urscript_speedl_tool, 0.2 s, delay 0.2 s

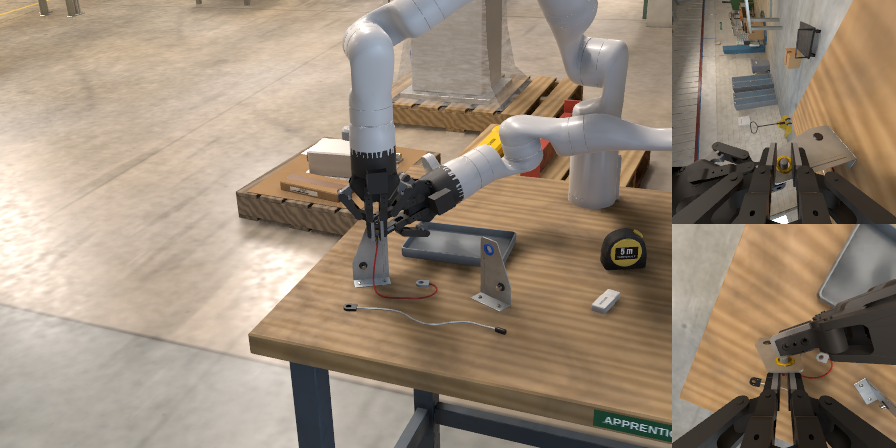R 25 646 1336, 0 100 0, 100 0 8, 7. L 38 663 1383, -86 25 -44, 27 96 2, 16. Camera 758, -3 43 90, 100 7 0

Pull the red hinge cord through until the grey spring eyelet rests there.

speedl(in_tool([0.005, 0.002, -0.003, 0.00, 0.00, 0.00]), a=5) # right
rq_move(255) # right
speedl(in_tool([-0.006, 0.001, 0.000, 0.00, 0.00, 0.00]), a=5) # left
rq_move(208) # left
